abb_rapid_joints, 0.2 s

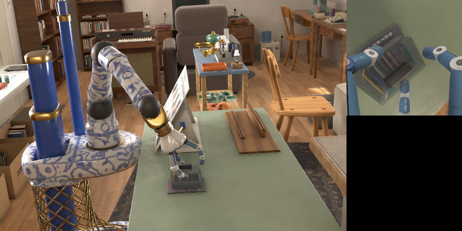R joints 77 33 14 88 24 47 -16, 376 -482 69, 48 -5 -88, 36 -90 25, 71, tips 0 -44 147, 35 20 147, -39 24 147. Torso joints 402. Base. Camera 221 -1841 721, 8 94 -32, 99 -10 -6
MoveAbsJ [76.8,33.4,13.6,88.2,24.0,46.9,-16.0], vmax, fine, tool0;
g_MoveTo 71.1;
Set_thumb [0.0,-44.1,146.8];
Set_index [35.2,20.4,146.7];
Set_middle [-39.3,23.5,147.0];
Set_torso [401.7];
Set_base [0.0,0.0,0.0];

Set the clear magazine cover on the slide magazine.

MoveAbsJ [76.8,33.6,13.6,88.4,24.0,46.5,-16.2], vmax, fine, tool0;
g_MoveTo 56.0;
Set_thumb [0.0,-40.4,146.4];
Set_index [34.6,20.2,146.2];
Set_middle [-35.9,20.4,146.6];
Set_base [0.0,-0.2,0.0];
